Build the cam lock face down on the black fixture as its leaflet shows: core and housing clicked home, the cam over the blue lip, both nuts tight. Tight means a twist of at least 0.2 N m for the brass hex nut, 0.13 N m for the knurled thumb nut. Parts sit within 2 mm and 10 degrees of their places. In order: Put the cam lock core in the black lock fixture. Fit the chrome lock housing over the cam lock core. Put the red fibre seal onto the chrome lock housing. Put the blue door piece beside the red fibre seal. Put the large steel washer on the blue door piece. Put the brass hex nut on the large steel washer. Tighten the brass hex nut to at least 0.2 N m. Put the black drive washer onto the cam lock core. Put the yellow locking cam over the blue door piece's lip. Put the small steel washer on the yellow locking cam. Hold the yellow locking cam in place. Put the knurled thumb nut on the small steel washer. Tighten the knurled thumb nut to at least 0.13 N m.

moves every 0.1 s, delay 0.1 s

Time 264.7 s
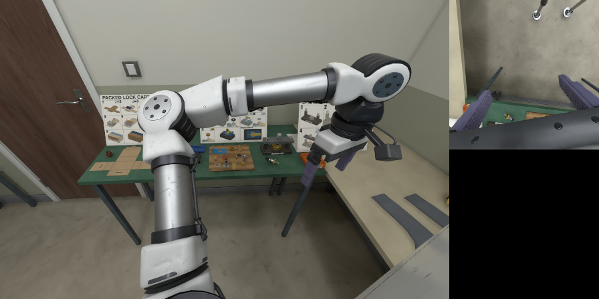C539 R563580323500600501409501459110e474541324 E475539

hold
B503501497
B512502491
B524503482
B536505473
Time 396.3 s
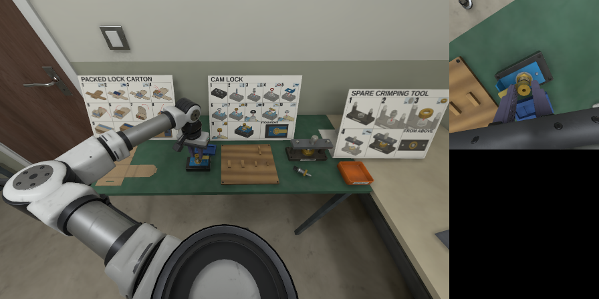C550 R472641361500600500400500505025e419574288 E500550

R500500500500441500500
R500500500499441500500e500501500
R500500500499441500500
R500500500500441500500
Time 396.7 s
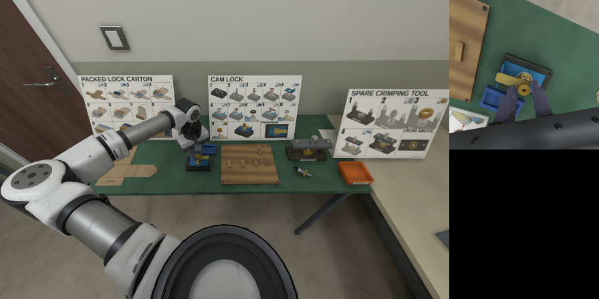C550 R472641361500600500431500427025e419573288 E500550

R500499500500441501500e499501499
R500500499500441501500
R500500500500441500500
R500501500500441500500
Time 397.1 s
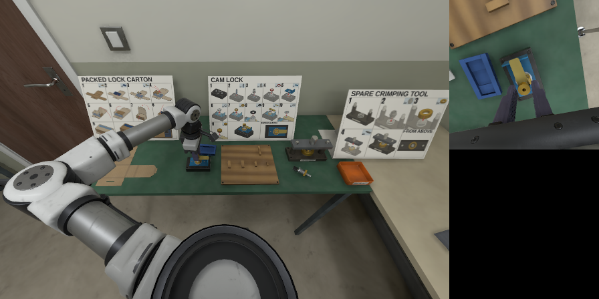C550 R472642361500600500510500401025e419574288 E500550

R500500500500441500500
R500500500500442501500
R500500500500442501500
R500500500500441500500
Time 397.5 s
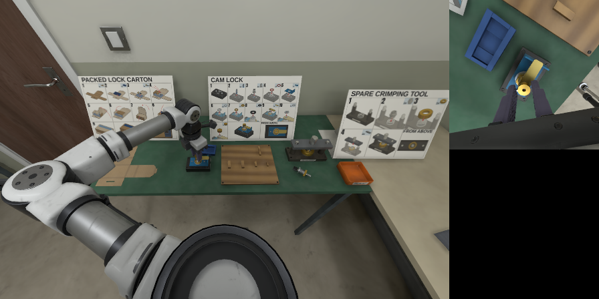C550 R472642361500600500575500434025e419573288 E500550

R500500500500441500500
R500500500500441500500e500503500
R501500500500441500500
R500500500500441500500
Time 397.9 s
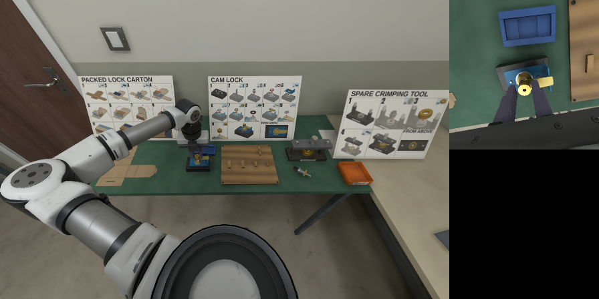C550 R472642361500600500597500525025e419573288 E500550

R500500500499441501500
R500500500499441501500
R500500500500441500500
R500500500500441500500
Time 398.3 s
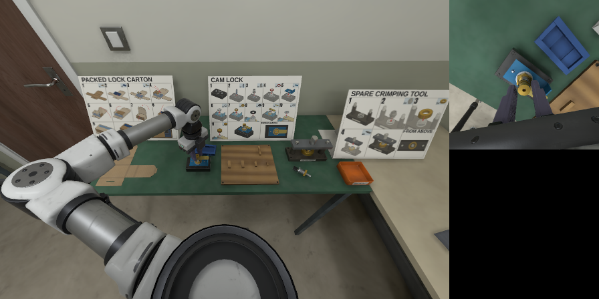C550 R472642361500600499554501584025e419572288 E500550

R500500500500441501500e500501500
R500500500500441501500
R500500500500454500475
R500499500500477500500
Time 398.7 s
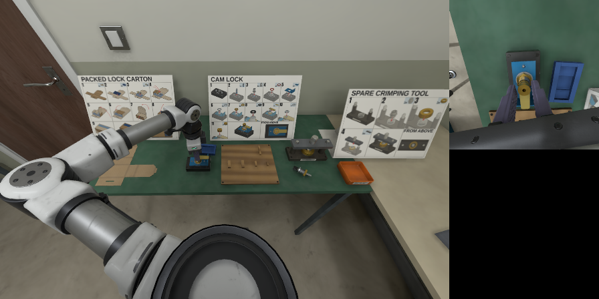C550 R472641361500600500471500596025e419572288 E500550

R500500500
hold
hold
hold
